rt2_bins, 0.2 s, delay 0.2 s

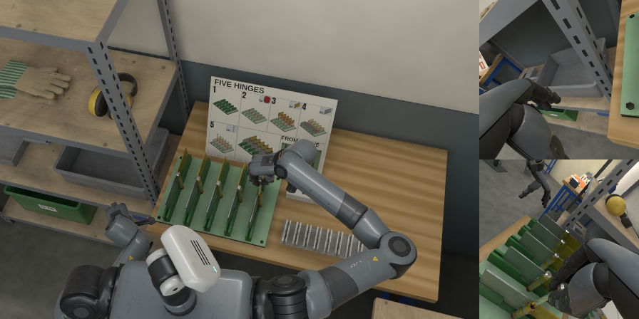R 512 -125 187, 3 3 -100, 16 99 4, 0, tips 16 37 123, 24 53 125, 6 54 125, -14 43 57. L 386 294 56, 0 0 -100, -82 -57 0, 96, tips 17 13 122, 29 -106 123, 6 -107 125, -18 -107 121. Base. Camera -193 -179 1537, 50 8 -86, 11 -99 -3

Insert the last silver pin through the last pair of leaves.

0 128 128 128 128 128 128 255 128 128 128 128 128 128 128 128 128 128 128 128 128 128 128 128 128 128 0 128 128 128 128 128 128 128 128 128 128 128 128 128 128 128
